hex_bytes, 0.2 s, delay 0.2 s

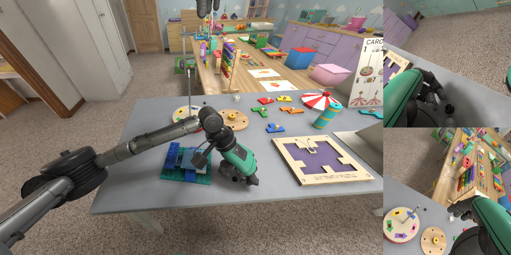R 21 10 330, 0 100 0, 8 0 100, 96, tips 15 -12 123, 21 106 124, 4 106 125, -13 107 122, -28 104 102. L 124 401 178, 0 100 0, -89 0 45, 18, tips 16 -23 106, 17 -68 108, 6 -43 74, -10 -40 66, -21 -39 60. Base. Head 5 28. Camera 405, -2 70 71, 100 2 0

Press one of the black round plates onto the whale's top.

8008008008008008000008008008008008008008008008008008008008008008007FF802805800800800DB18037F28018008257FC800800800800800800800800800800800800800800
